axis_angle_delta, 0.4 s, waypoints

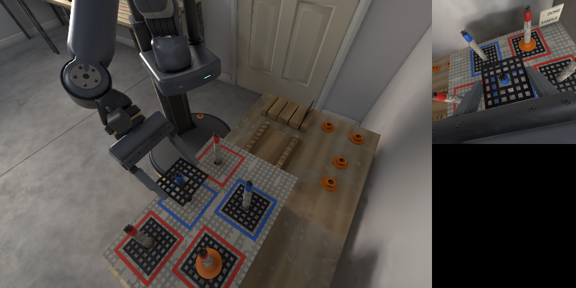R 633 -212 261, 68 29 -67, 39 -92 -1, 78. Base. Camera 850 -227 609, -56 27 -79, 50 86 -6

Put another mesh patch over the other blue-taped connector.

position: 0.0 -0.1 -6.9; gripper: 7.2
base: 0.0 0.0 0.0
